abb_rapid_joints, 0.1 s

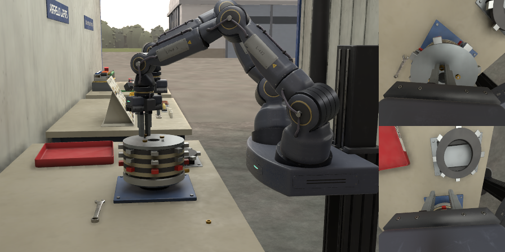R joints 9 26 4 90 -24 64 -84, 488 -297 1038, 0 1 -100, -100 0 0, 33. L joints -52 63 -38 67 17 68 141, 519 -72 1005, 0 0 -100, -86 -51 0, 12. Torso joints 571. Base. Camera 520 1378 1289, -10 -98 -18, -99 10 0
T_ROB_R: MoveAbsJ [8.7,26.0,4.4,90.3,-24.3,64.0,-84.0], vmax, fine, tool0;
T_ROB_R: g_MoveTo 33.2;
T_ROB_L: MoveAbsJ [-51.9,62.9,-38.1,67.1,17.1,67.6,141.4], vmax, fine, tool0;
T_ROB_L: g_MoveTo 12.4;
Set_torso [570.6];
Set_base [0.0,0.0,0.0];

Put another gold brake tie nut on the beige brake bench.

T_ROB_L: MoveAbsJ [-52.1,62.0,-38.2,67.1,16.6,68.5,140.8], vmax, fine, tool0;
T_ROB_L: g_MoveTo 7.7;
Set_base [-0.3,-0.2,0.0];
